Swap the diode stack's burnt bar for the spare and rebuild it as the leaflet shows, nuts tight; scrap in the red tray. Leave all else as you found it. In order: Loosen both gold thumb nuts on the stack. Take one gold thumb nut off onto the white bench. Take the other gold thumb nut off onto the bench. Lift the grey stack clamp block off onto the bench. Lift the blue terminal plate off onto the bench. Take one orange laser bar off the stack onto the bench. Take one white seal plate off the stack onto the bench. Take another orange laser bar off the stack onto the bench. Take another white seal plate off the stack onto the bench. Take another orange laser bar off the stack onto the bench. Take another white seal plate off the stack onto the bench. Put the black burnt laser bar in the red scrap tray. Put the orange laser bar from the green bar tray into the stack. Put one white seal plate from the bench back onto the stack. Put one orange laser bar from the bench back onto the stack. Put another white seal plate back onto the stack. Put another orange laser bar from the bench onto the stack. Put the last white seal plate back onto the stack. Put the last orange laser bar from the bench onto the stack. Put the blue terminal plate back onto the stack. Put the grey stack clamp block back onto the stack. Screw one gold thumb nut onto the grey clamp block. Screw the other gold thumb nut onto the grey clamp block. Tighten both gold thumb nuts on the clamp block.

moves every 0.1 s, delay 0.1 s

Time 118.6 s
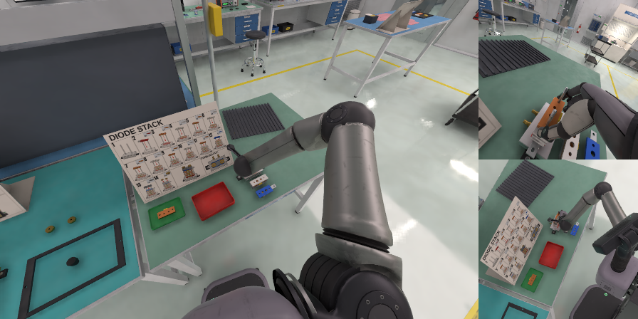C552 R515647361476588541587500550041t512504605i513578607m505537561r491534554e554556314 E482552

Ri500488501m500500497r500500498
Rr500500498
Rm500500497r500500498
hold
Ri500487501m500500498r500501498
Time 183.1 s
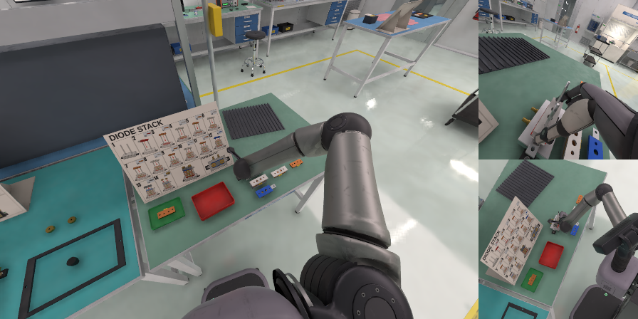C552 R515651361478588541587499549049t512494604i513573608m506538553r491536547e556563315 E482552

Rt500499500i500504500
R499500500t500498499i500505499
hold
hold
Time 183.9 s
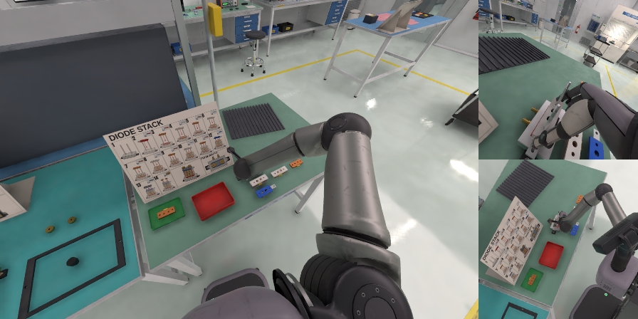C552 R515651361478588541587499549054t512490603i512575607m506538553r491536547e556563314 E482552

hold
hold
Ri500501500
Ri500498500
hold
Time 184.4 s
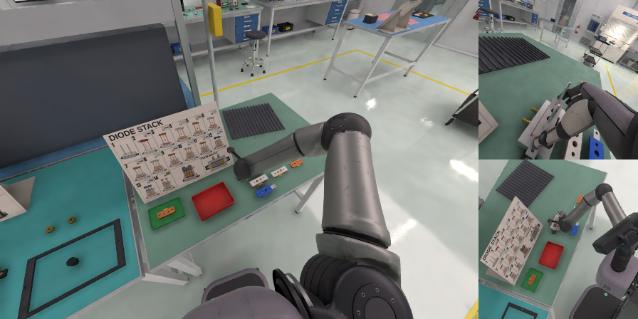C552 R515651361478588541587499549056t512490603i512580606m506538553r491536547e556563314 E482552

Ri500498500
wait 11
R499500499
R499503500
R500505500
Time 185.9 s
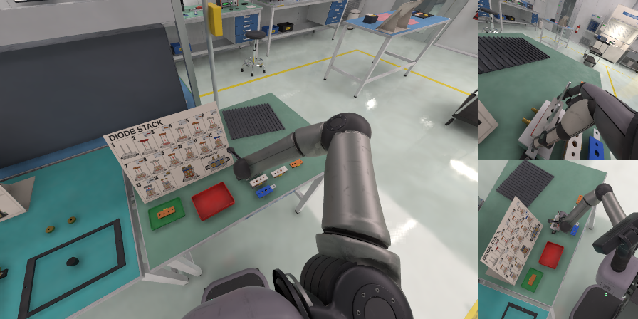C552 R515651361478588541587499549055t512490603i512578606m506538553r491536547e556563314 E482552

R500506501501500500500
R500506501i500499500
hold
Ri499498500
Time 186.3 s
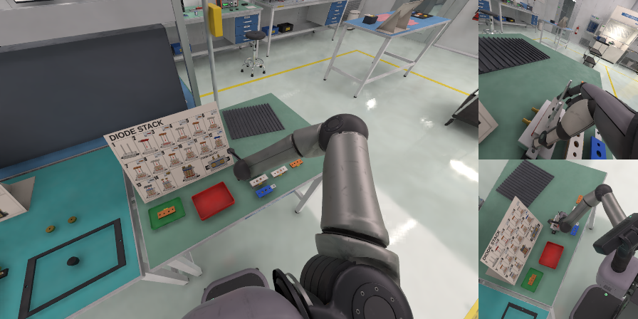C552 R516652362478588542587498549056t512490603i513578606m506538553r491536547e556564315 E482552

Rt500501501
Ri499496500
R499505500i499493501
Ri500491501
Ri500489501
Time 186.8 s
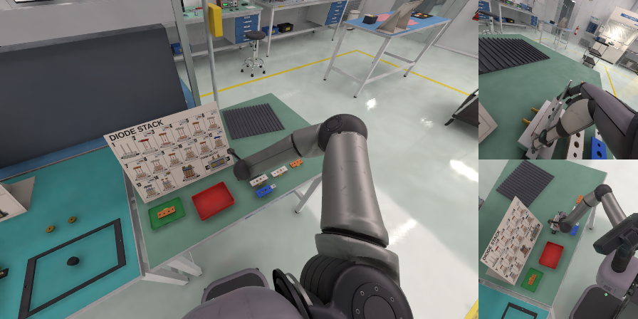C552 R516652362479588543587498549056t512489603i513577606m506538553r491536547e555564315 E482552

Rt501503501i500488501
Ri499486501
Rt500504501
hold
Rt500505501
hold
Rt500505501
Rt500505501
Rt500506501
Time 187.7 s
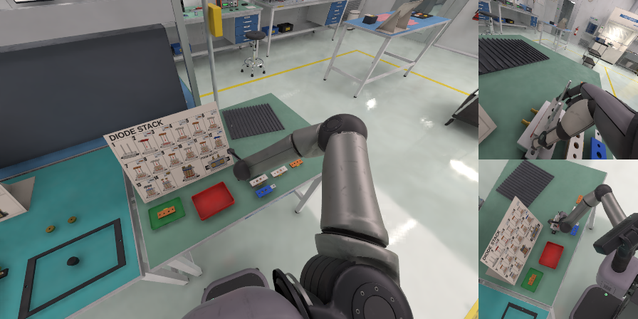C552 R516652362479588543587497548055t513489603i513575607m506538553r491536547e555564316 E482552

hold
hold
hold
Rt499504500
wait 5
Ri499487500
hold
hold
hold
Ri500487500
hold
hold
hold
R499505500
R499502500
R499498500
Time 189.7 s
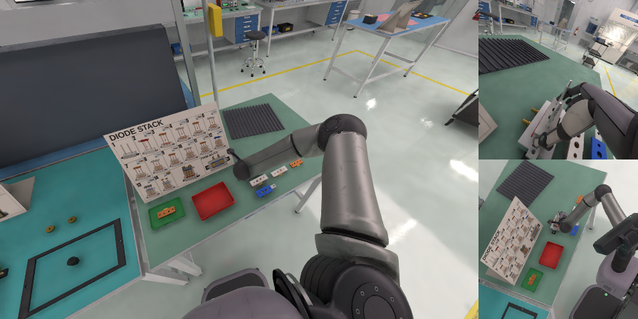C552 R516652362479588543587497549053t512491602i512575607m506538553r491536547e555564316 E482552

R499495500
R499492500
hold
R499494499
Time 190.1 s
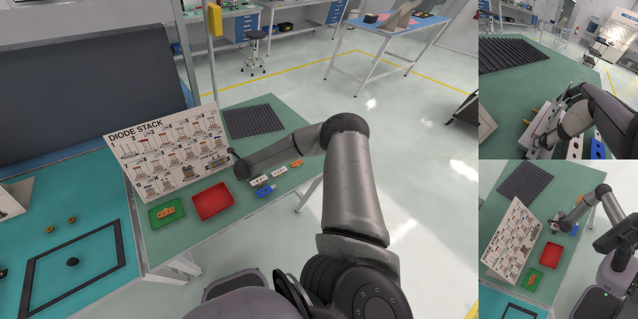C552 R516651361478588542587498549052t512491602i512573607m506538553r491536547e556563314 E482552

hold
Ri501500500
Rt501503500
Ri501499500
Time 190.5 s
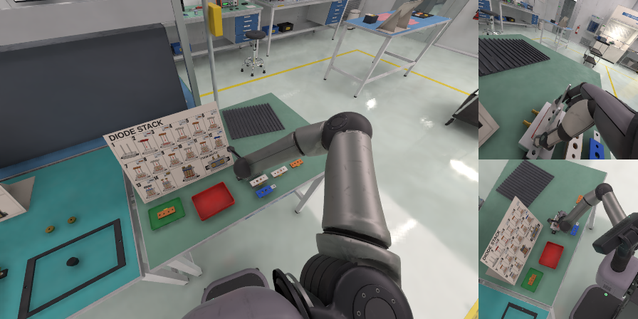C552 R515650362478588542587499549048t512492603i512567607m506538553r491536547e557562314 E482552

R500499499500500500500i501497500
R500499499
Rt500499501i501496500
Rt500497501i500496500
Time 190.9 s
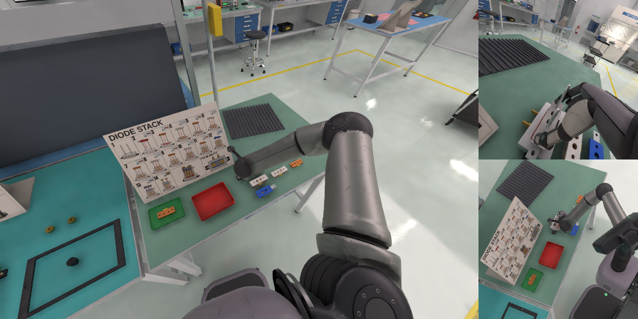C552 R516650361478588542587499549045t513495603i513566607m506538553r491536547e557562314 E482552

Rt500496501
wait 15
Ri499497500
hold
hold
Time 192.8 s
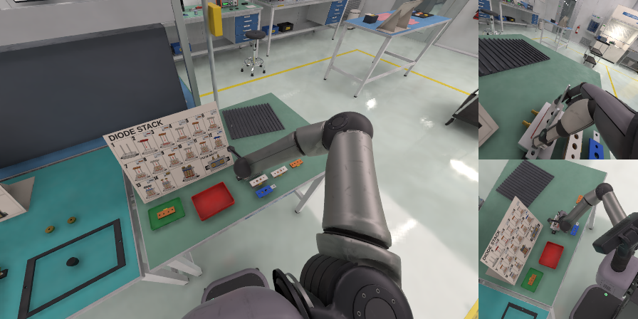C552 R515650361478588542587499549049t513490603i513566607m506538553r491536547e557562314 E482552

hold
hold
hold
hold
Ri501497500
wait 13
Ri500497500
Ri499497500
hold
hold
Ri500496500
hold
hold
hold
hold
hold
hold
hold
hold
Ri501497500
hold
hold
hold
hold
hold
hold
hold
hold
Ri500497500
Ri499497500
hold
hold
hold
hold
hold
hold
hold
hold
hold
hold
Ri501496500
hold
hold
hold
hold
Rt500499500i499523496m500499510r500497509
Ri499529494
hold
Ri500507498
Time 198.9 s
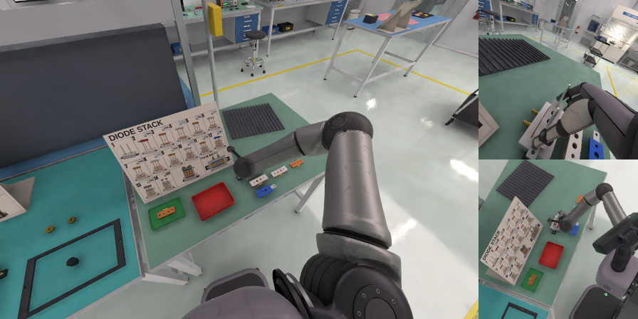C552 R515650361477588541587499549058t513490603i513584605m506536560r491533553e557562314 E482552

Ri500498501
hold
hold
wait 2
R499504499
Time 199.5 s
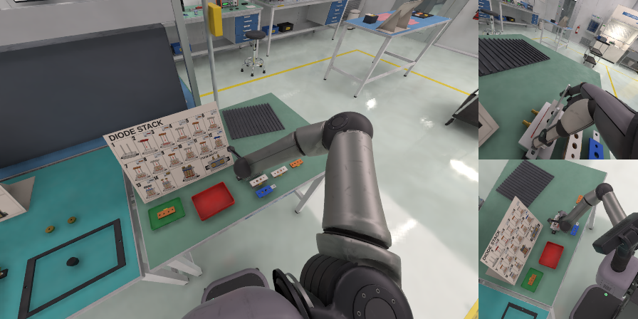C552 R515650361478588542587499549061t513489603i513589604m506537563r491533555e557562314 E482552

R499508498
R499511498
R500511498
R500507499
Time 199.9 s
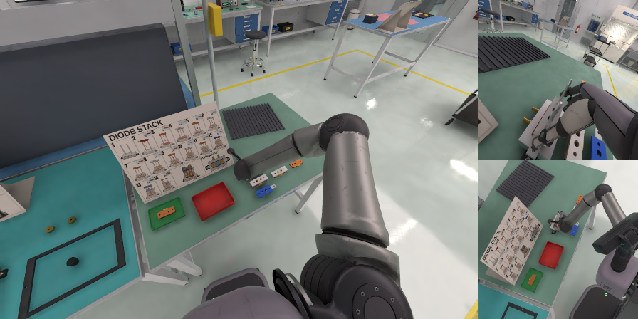C552 R515653361478588541587499549061t513489603i513589604m506537563r491533555e556563315 E482552

hold
R499501499
hold
hold
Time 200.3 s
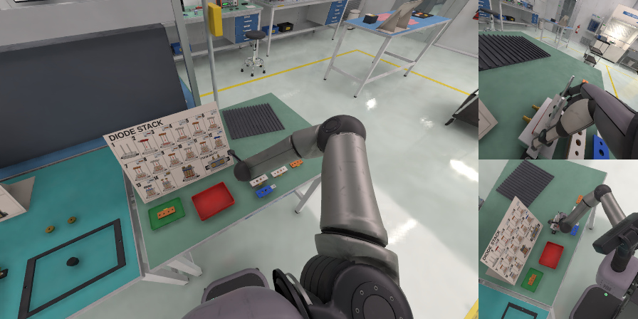C552 R515654361478588542587499549062t513489603i513589604m506537563r491533555e555565315 E482552

R499499499i500496501
Ri500495501
Ri500496501
Ri500493501
Rt500505501
Rt500510503i500490502m500500498r500501498
Rt500516504i500487502m500500497r500500497
hold
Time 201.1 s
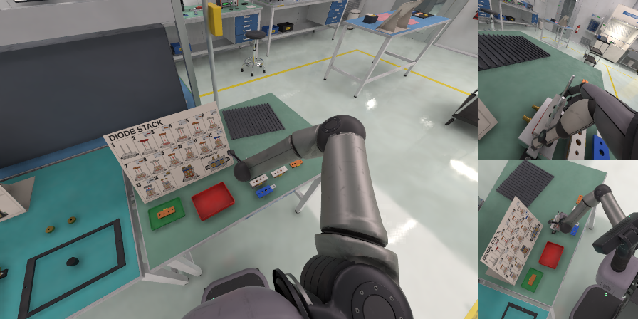C552 R515654361478588541587499549057t513490603i513582605m506537562r491534555e555565315 E482552

Ri501486502m500500497r500500498
Rm500500497r500500498
Rr500500498
Rm500500497r500500498
hold
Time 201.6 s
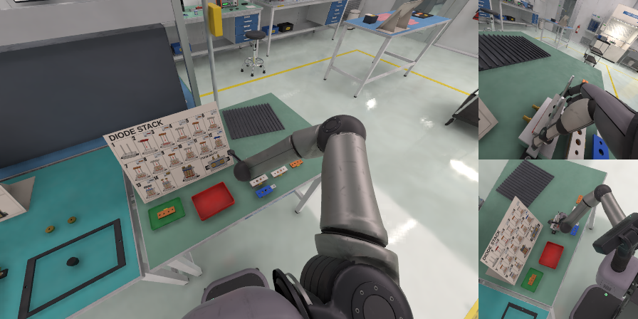C552 R515654361477588541587499549057t513490603i513582605m506537557r491534551e555565315 E482552

Rm500500497r500501498
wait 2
R499499500m500501498r500501498
R499498500
R499497500
R499495499
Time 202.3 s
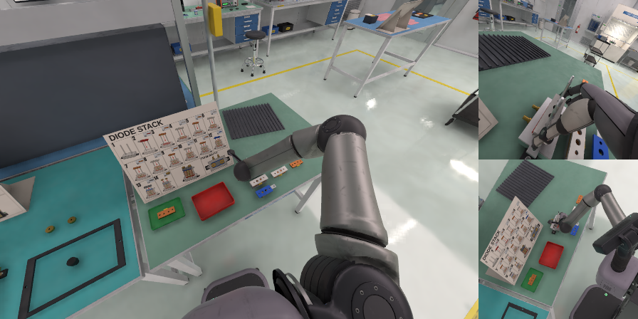C552 R515654361477588541587499549057t513490603i513582605m506538553r491535548e555564315 E482552

R499493499
R499492499
R499492499
R500492499
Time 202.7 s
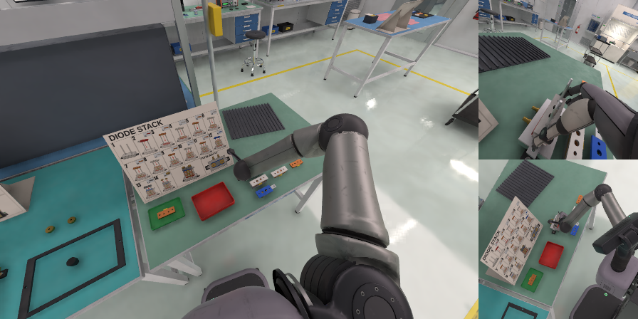C552 R515652361478588541587499549057t513491604i513582605m506538552r491535547e556563315 E482552

R500492499
R500492499
R499492499
R499492499
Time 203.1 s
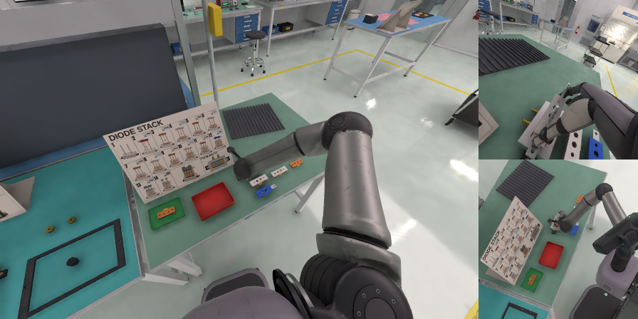C552 R515650361478588542587499549057t513491604i513582605m506538552r491535547e557562314 E482552

R499492499
R499492499
R499492499
R499492499
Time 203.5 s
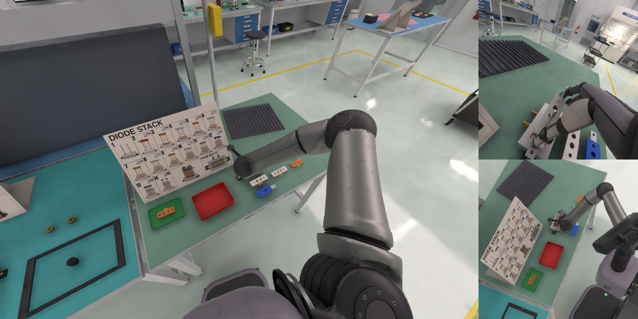C552 R515647361478588541587499549057t513491604i513582605m506538552r491535547e557560314 E482552

R500492499
R500492499
R500492499
R499492499
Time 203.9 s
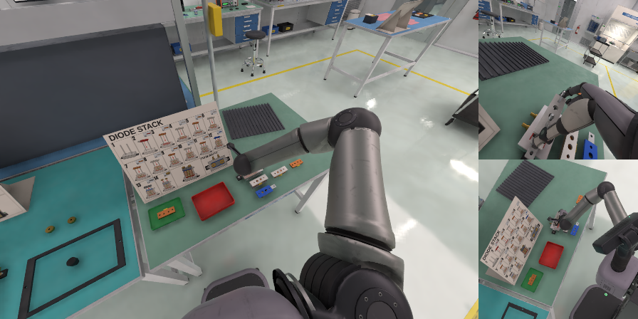C552 R515645361477588542587499549057t513491604i513582605m506538552r491535547e558559313 E482552

R499492499
R499492499t501514503i499486501r500501500
R499492499
R499492499
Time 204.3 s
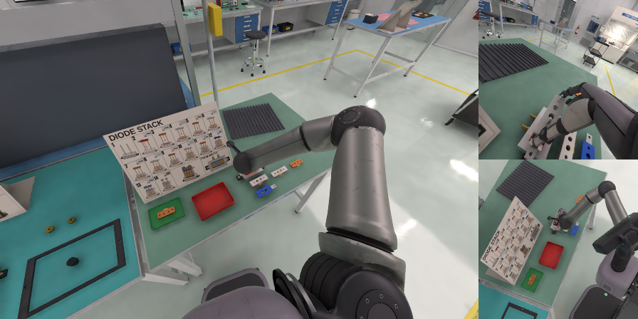C552 R515642361478588542587499549057t513491604i513582605m506538552r491536547e559557312 E482552

R499492499
R500492499
R500492499
R499492499
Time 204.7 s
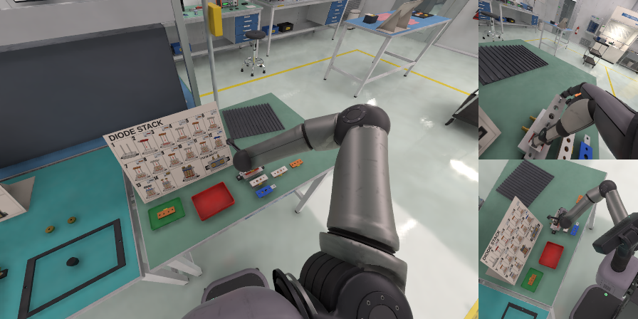C552 R515640361478588542587499549056t513491604i512582605m506538552r491536547e560556312 E482552

R499492499
R499492499
R499492499
R499492499
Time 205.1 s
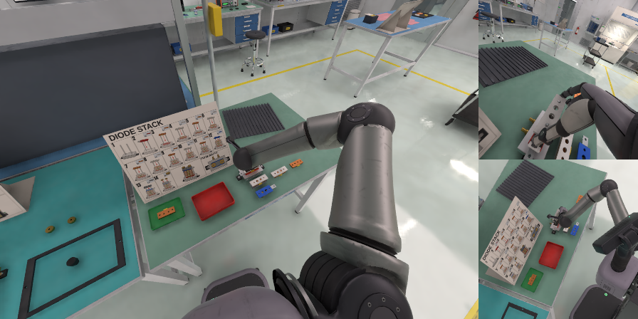C552 R515637361478588542587499549056t514491604i512582605m506538552r491536547e560554311 E482552

R500493499t499514503i502487502
R500495499
hold
R499498499
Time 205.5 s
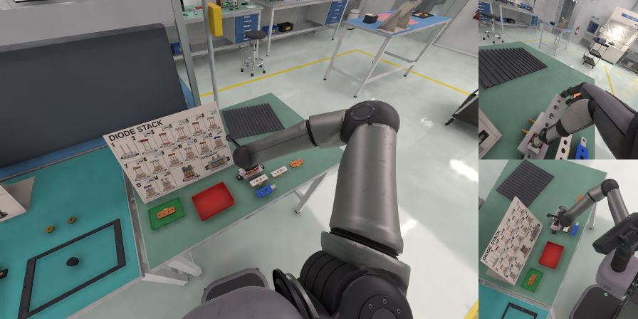C552 R515635361478588541587499549057t513491604i513582605m506538552r491536547e561553311 E482552

hold
hold
R505491495e511499495
R512485491
R527488486
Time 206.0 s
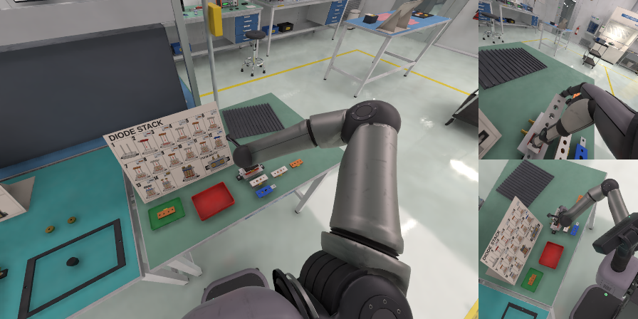C552 R516634360478588541587499549056t512491604i513583605m506538552r491536547e562553310 E482552

R540496485
R550507494
R554514506
R556519517
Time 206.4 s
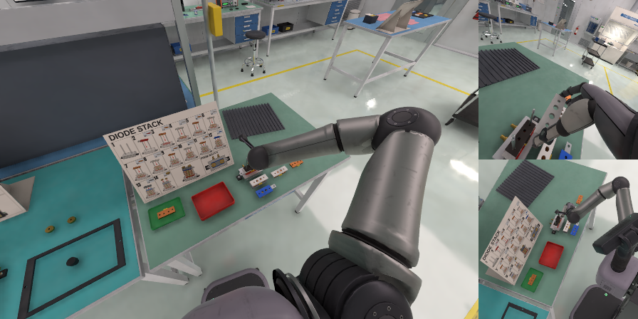C552 R528632357477588542587499549056t512491604i513583605m506538552r491536547e575553304 E482552

R556521522
R556521524
R556521524e522518483
R555523523500500500500t501513503i499485502e517518487
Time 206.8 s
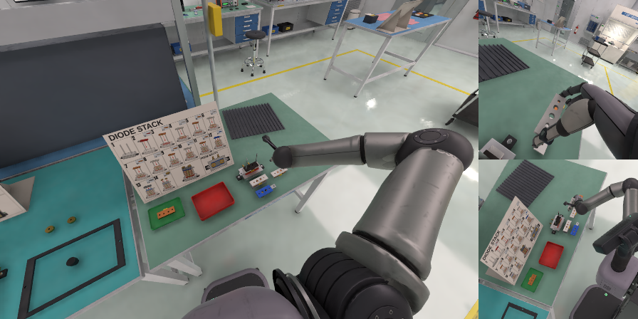C552 R548639364477588541587499549056t512491604i513583605m506538552r491536547e586558296 E482552

R552527521
R543534517
R533540513
R519541508
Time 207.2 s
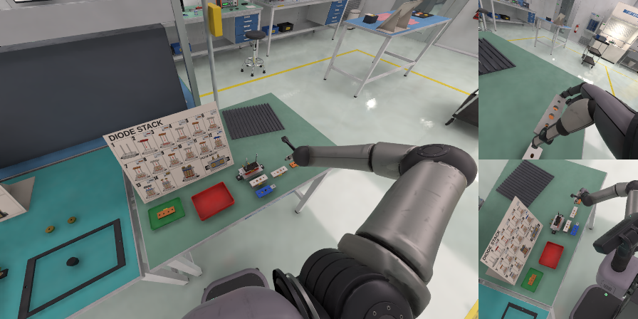C552 R566649372477588541587500549057t513490604i512582605m506538552r491536547e589564294 E482552

R508537504
R501528501
R499519499
R499510498
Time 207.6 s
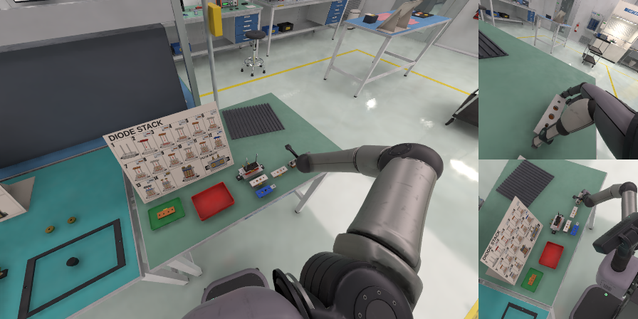C552 R571662374477588541587500549057t513490604i512582605m506538552r491536547e585570299 E482552

hold
hold
hold
Rt498514503i501487502
